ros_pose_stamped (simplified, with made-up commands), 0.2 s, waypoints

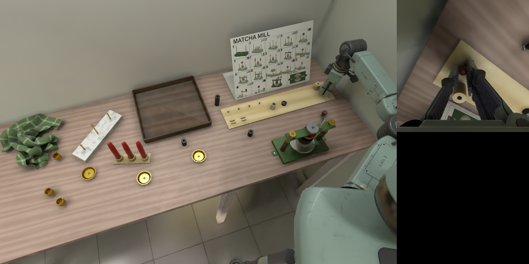R 865 -111 28, 0 0 -100, -88 48 0, 15. Base. Camera 30 364 941, 50 8 -86, 14 -99 -1
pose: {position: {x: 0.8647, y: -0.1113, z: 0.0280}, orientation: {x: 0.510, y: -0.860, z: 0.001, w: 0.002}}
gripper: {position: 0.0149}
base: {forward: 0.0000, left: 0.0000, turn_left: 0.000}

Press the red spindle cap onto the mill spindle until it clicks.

pose: {position: {x: 0.8647, y: -0.1113, z: 0.0282}, orientation: {x: 0.510, y: -0.860, z: 0.001, w: 0.002}}
gripper: {position: 0.0075}
base: {forward: 0.0000, left: 0.0001, turn_left: 0.000}
